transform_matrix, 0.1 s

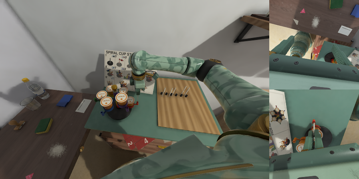R 441 -171 163, -1 0 -100, -97 24 1, 5. L 361 387 346, 0 0 -100, 89 -45 0, 110. Base. Camera 125 -27 577, 62 -24 -75, -36 -93 0
right matrix: -0.243 -0.970 -0.007 0.441 -0.970 0.243 -0.002 -0.171 0.004 0.007 -1.000 0.163; gripper: 0.005
left matrix: 0.455 0.891 0.002 0.361 0.891 -0.455 -0.002 0.387 -0.001 0.003 -1.000 0.346; gripper: 0.110
base: 0.000 0.000 0.000

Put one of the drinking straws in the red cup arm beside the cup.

right matrix: -0.243 -0.970 -0.001 0.442 -0.970 0.243 0.003 -0.170 -0.002 0.002 -1.000 0.156; gripper: 0.007
left matrix: 0.455 0.891 0.003 0.361 0.891 -0.455 -0.002 0.387 0.000 0.004 -1.000 0.347
